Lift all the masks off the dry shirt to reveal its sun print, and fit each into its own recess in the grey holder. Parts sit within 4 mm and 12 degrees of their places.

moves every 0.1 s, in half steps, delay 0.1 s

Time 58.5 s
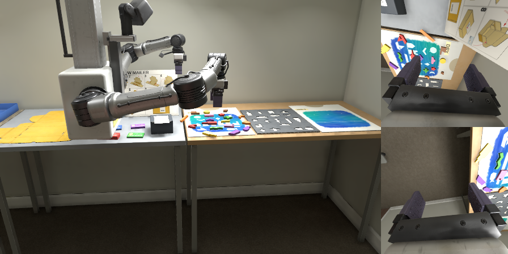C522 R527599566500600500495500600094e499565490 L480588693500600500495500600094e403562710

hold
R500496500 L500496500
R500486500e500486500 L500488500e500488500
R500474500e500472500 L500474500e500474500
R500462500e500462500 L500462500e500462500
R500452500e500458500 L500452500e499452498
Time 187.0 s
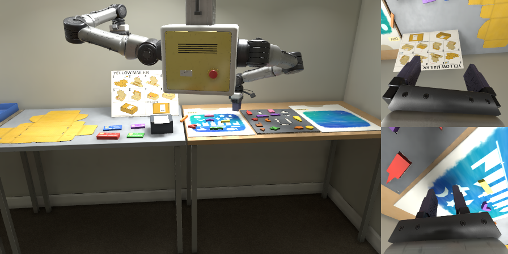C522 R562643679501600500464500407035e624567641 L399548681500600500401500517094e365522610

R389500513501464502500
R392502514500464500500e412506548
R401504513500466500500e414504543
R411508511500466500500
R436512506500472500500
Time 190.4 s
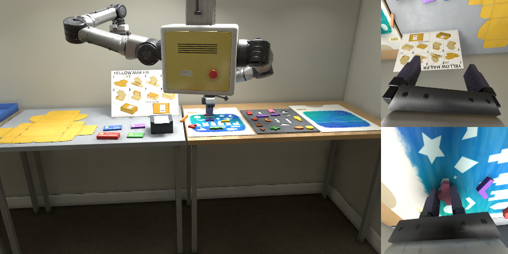C522 R527649684500600500508500400026e598573653 L399548681500600500401500517094e365522610

R570466477
R589476470
R599488463
R606494462
R608498463
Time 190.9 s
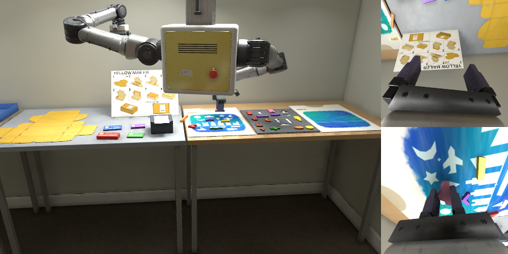C522 R548643676500600500508500400025e620567644 L399548681500600500401500517094e365522610

R608500463499498498500e587480438
R608500463e582478434
R606500462e577478430
R607500461e573482423
R608500463e568480419
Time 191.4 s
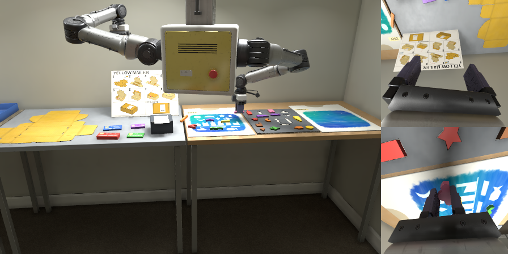C522 R576643666500600500509500400025e641562626 L399548681500600500401500517094e365522610

R608500463e563480415
R607500464e556480415
R608500463e549480414
R608502463e543480413
R607502461e538482412
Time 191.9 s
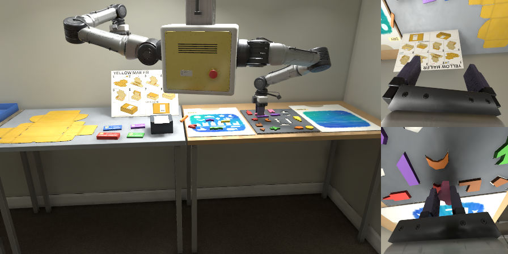C522 R604643657500600500509500400025e656556604 L399548681500600500401500517094e365522610

R606502462e531482416
R599506466
R587510471
R564514478
R540518485
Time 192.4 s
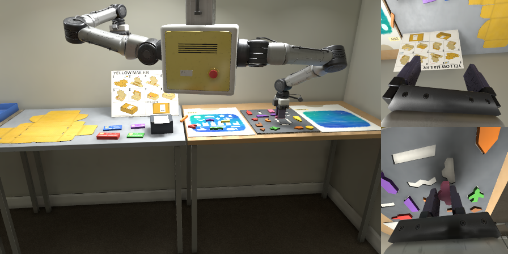C522 R629644648500600500509500400025e661554586 L399548681500600500401500517094e365522610

R519524493
R506524499
R500520500
R498512501
hold
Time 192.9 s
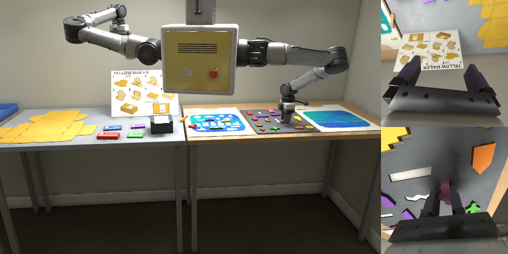C522 R633650646500600500509500400025e661555586 L399548681500600500401500517094e365522610

hold
R500500500
hold
R500502500
R500508500
R500512500
R500514500
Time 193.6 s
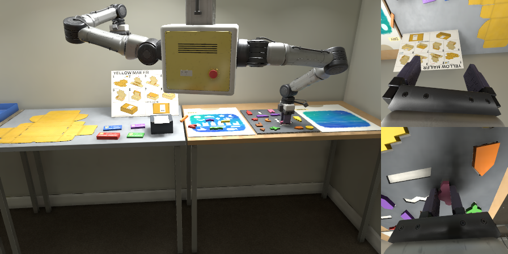C522 R633651646500600500509500400025e661556587 L399548681500600500401500517094e365522610

R500512500
R500510500
R500506500
R500504500
hold
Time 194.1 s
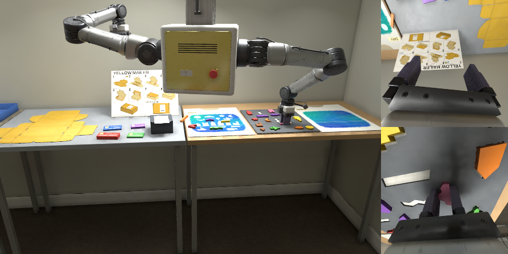C522 R633653646500600500509500400025e660557588 L399548681500600500401500517094e365522610

hold
R500502500500500500510
R500502500500500500507
hold
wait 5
R500484500
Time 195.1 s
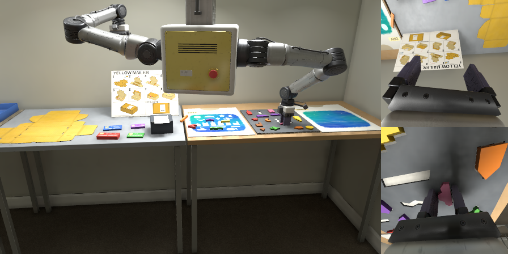C522 R633654646500600500509500400032e660557588 L399548681500600500401500517094e365522610

R497468499
R481458504
R459460509500500500503
R430468512
R411478514e490498546
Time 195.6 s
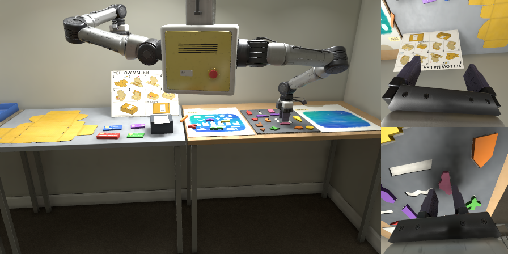C522 R629646647500600500509500400032e661555587 L399548681500600500401500517094e365522610

R398486517e483504564
R395492519e478508572
R392498518
R391500517
R391502517
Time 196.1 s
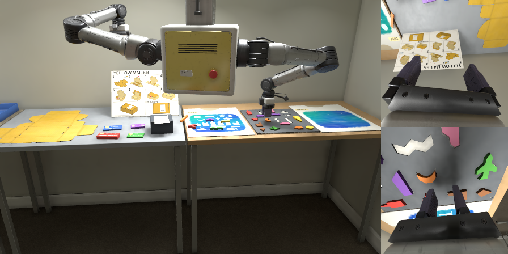C522 R603643651500600500509500400035e656557603 L399548681500600500401500517094e365522610

R393500516
R394500517e445522582
R392500518e438518584
R392500518
R392500518
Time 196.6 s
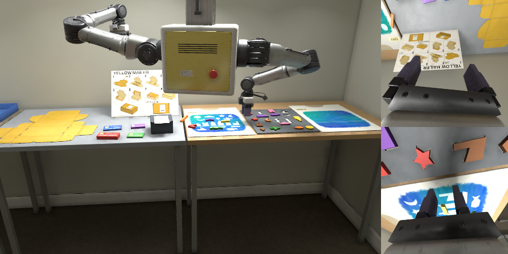C522 R572643656500600500509500400035e639564629 L399548681500600500401500517094e365522610

R393500516
R393500516
R392500518
R394502517e410518556
R402504515e412514548
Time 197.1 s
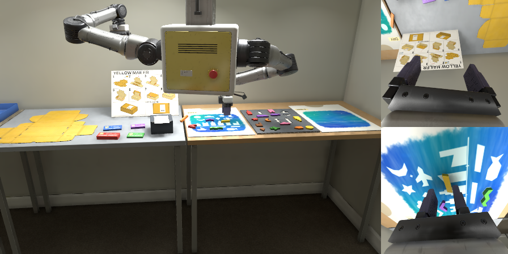C522 R544643661500600500509500400035e617570645 L399548681500600500401500517094e365522610

R412508513
R436512510
R459518506
R481520504
R494522501
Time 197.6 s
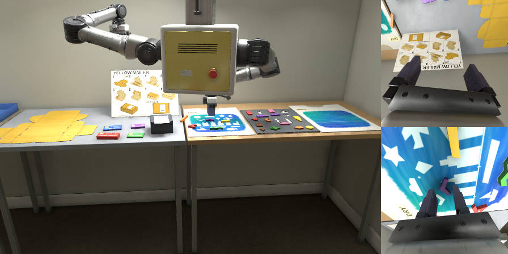C522 R526646664500600500509500400035e603575651 L399548681500600500401500517094e365522610

R500520500
R502514499
hold
hold
hold
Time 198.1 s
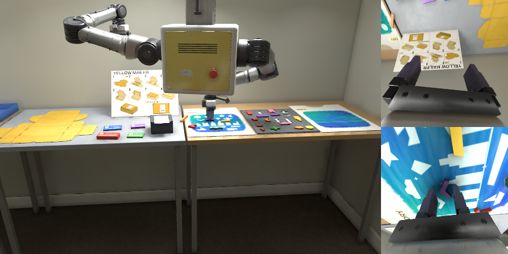C522 R526649664500600500509500400035e602576650 L399548681500600500401500517094e365522610

R500510500
R500520500
R499522498
R500516500
hold
hold
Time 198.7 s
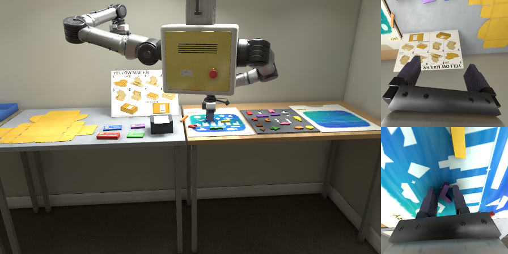C522 R526653664500600500509500400035e602579650 L399548681500600500401500517094e365522610

hold
R500500500500500500484
hold
hold
hold
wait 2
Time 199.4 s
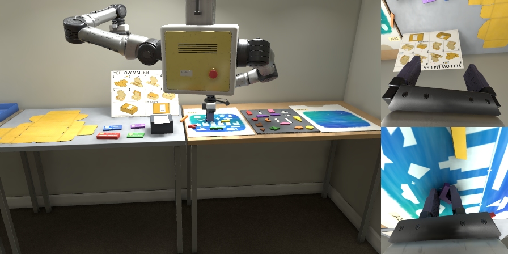C522 R526654664500600500509500400024e602579650 L399548681500600500401500517094e365522610

hold
hold
R500484500500500500504
R502468499
R511460503500508500500
R521462504500520500500
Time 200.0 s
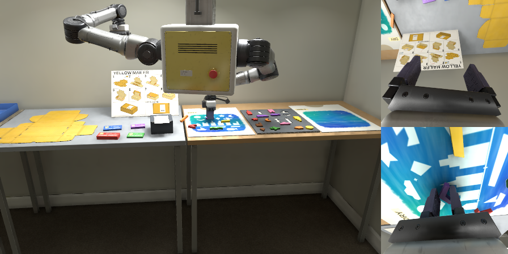C522 R527648664500600500507500400024e603576650 L399548681500600500401500517094e365522610

R535468507500530500500
R545476508500536500500
R550486510500538500500e545488482
R553494510500540500500e544490480
R554498512500540500500
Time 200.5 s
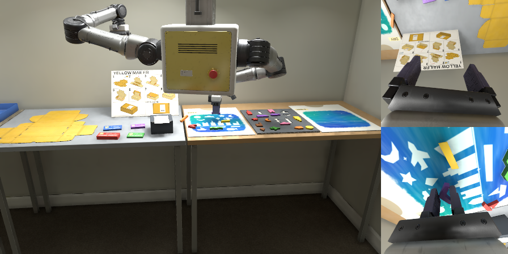C522 R538643666500600500475500403024e614573646 L399548681500600500401500517094e365522610

R554500512500540500500
R555500509500538500500
R555500509500538500500
R556500511500540500500
R554502512499540498500
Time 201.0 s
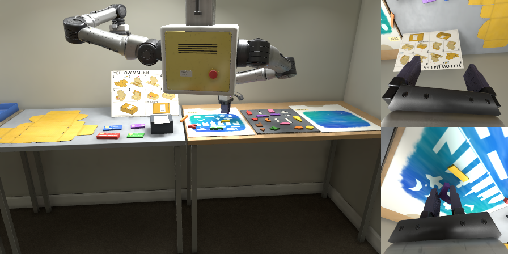C522 R551643669500600500446500416024e623573640 L399548681500600500401500517094e365522610

R554500512499540498500
R554500512500538500500
R556500511500538500500
R555500509500540500500
R553500510500540500500e528492474
